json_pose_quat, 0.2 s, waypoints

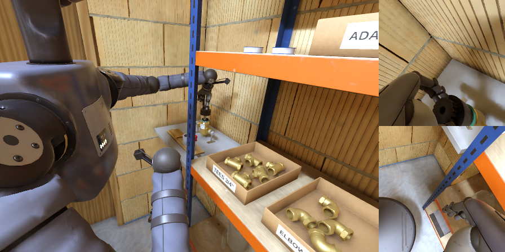R 259 1 902, -32 -21 -92, 55 75 -36, 96, tips 15 -12 123, 21 106 124, 4 106 125, -13 107 122, -28 104 102. L 527 590 1057, -1 -1 -100, -2 -100 1, 36, tips 15 -19 124, 25 -70 125, 7 -71 125, -10 -42 56, -22 -41 51. Base. Camera 271 -409 1374, 14 91 -40, 99 -14 3
{"right": {"position": [0.259, 0.001, 0.902], "rotation": [0.119, -0.314, -0.929, 0.155], "gripper": 0.096, "thumb": [0.015, -0.012, 0.123], "index": [0.021, 0.106, 0.124], "middle": [0.004, 0.106, 0.125], "ring": [-0.013, 0.107, 0.122], "little": [-0.028, 0.104, 0.102]}, "left": {"position": [0.527, 0.590, 1.057], "rotation": [0.007, 1.000, -0.009, -0.004], "gripper": 0.036, "thumb": [0.015, -0.019, 0.124], "index": [0.025, -0.070, 0.125], "middle": [0.007, -0.071, 0.125], "ring": [-0.010, -0.042, 0.056], "little": [-0.022, -0.041, 0.051]}, "base": [0.000, 0.000, 0.000]}

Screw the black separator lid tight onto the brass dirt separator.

{"right": {"position": [0.258, 0.001, 0.902], "rotation": [0.116, -0.311, -0.931, 0.155]}, "left": {"position": [0.530, 0.594, 1.030], "rotation": [0.001, 1.000, -0.006, -0.003], "gripper": 0.022, "thumb": [0.016, -0.038, 0.120], "index": [0.023, -0.061, 0.123], "middle": [0.006, -0.063, 0.123], "ring": [-0.010, -0.041, 0.057], "little": [-0.021, -0.040, 0.052]}, "base": [0.000, 0.000, 0.001]}
